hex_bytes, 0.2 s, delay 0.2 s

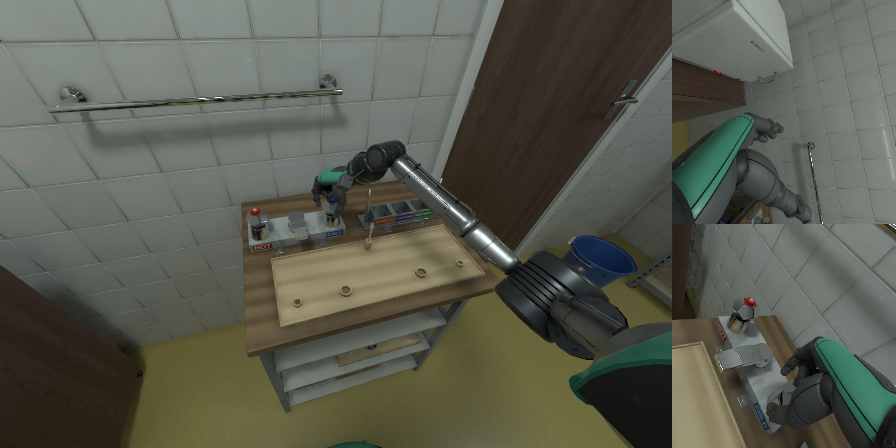R -12 424 508, -12 99 3, -78 -11 61, 26, tips 15 18 125, 15 74 126, 6 43 75, -10 40 66, -21 40 59. L -509 110 -18, 25 -17 95, 86 -41 -30, 96, tips 15 12 123, 21 -106 124, 4 -106 125, -13 -107 122, -28 -104 102. Base. Head -16 38. Camera 551, 2 69 73, 100 -3 0

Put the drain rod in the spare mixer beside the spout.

7867137CE8397C38FEFA68068547E680D78C7E07FE8017E48008007F37FE8007F2800800800800800800000800800800800800800800800800800800800800800800800800800800800
